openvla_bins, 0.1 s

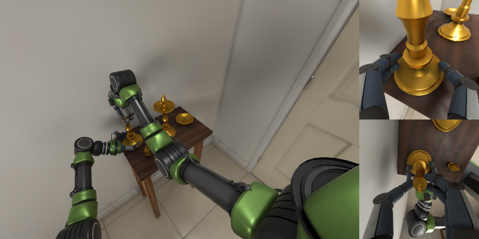R -269 -7 744, 0 74 67, 81 39 -43, 21, tips 0 -19 144, 12 18 146, -12 18 146. L -270 113 841, 41 -19 89, 85 42 -30, 79, tips 0 49 145, 12 -46 147, -12 -49 146. Base. Camera 1478, 0 -74 -67

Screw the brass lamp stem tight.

128 128 128 128 128 128 12 128 128 128 128 128 128 128 128 128 128 128 128 128 128 128 159 128 128 128 128 128 128 128 128 128 128 128 128
